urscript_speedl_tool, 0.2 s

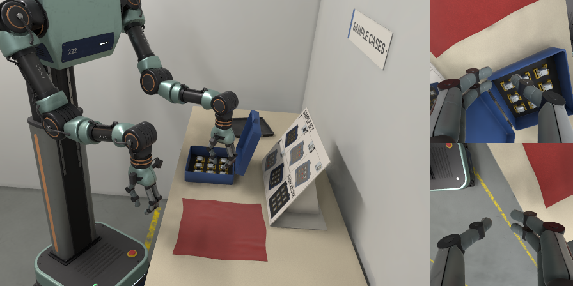R -177 731 941, 0 100 0, 85 0 -52, 28, tips 0 -23 146, 12 22 147, -12 22 147. L 61 732 1216, 0 100 0, -85 0 52, 28, tips 0 23 146, 12 -22 147, -12 -22 147. Base. Camera 845, 3 47 88, 100 -5 0

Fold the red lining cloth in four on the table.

speedl(in_tool([0.001, -0.002, -0.002, 0.00, 0.00, 0.00]), a=5) # right
rq_move(198) # right
set_thumb([0.000, 0.000, 0.000]) # right
set_index([0.000, 0.000, 0.000]) # right
set_middle([0.000, 0.000, 0.000]) # right
speedl(in_tool([-0.001, 0.002, -0.001, 0.00, 0.00, 0.00]), a=5) # left
rq_move(197) # left
set_thumb([0.000, 0.000, 0.000]) # left
set_index([0.000, 0.000, 0.000]) # left
set_middle([0.000, 0.000, 0.000]) # left
set_base([0.208, -0.244, 0.41])
